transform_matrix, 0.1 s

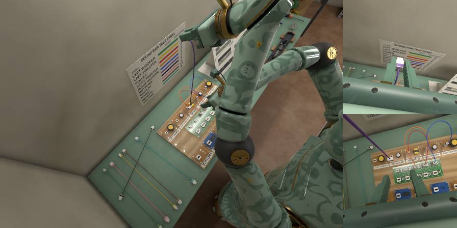R 565 51 289, 49 9 -87, 18 -98 0, 44. L 659 94 583, 83 14 -54, 17 -99 0, 17. Base. Camera 357 392 869, 40 -28 -87, -66 -75 -6
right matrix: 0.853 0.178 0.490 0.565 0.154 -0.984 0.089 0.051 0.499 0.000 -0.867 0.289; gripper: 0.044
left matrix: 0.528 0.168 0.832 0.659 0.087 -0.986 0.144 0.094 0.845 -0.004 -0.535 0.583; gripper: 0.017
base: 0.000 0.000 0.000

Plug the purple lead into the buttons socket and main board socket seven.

right matrix: 0.853 0.178 0.491 0.565 0.155 -0.984 0.089 0.052 0.499 0.000 -0.867 0.289
left gripper: 0.000
